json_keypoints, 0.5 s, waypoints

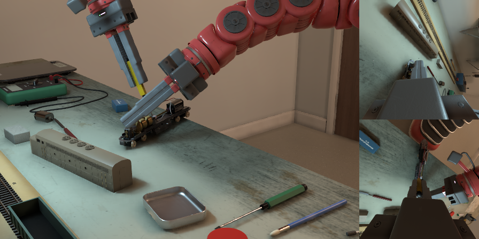R 593 -257 947, -19 35 -92, -40 83 39, 10. L 654 -185 899, 79 -22 -57, 43 -45 78, 0. Camera 991 447 1140, -54 -78 -32, -82 58 -3
{"right": {"points": [615.6, -298.5, 1057.0, 599.3, -269.5, 940.8, 587.4, -244.7, 952.5]}, "left": {"points": [558.9, -158.3, 967.4, 658.2, -189.7, 906.9, 649.5, -180.7, 891.3]}}

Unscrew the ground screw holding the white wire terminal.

{"right": {"points": [610.5, -297.6, 1056.4, 592.3, -264.6, 942.0, 584.2, -247.6, 950.0]}, "left": {"points": [559.3, -158.2, 966.5, 658.3, -189.6, 905.6, 649.6, -180.6, 890.0]}}
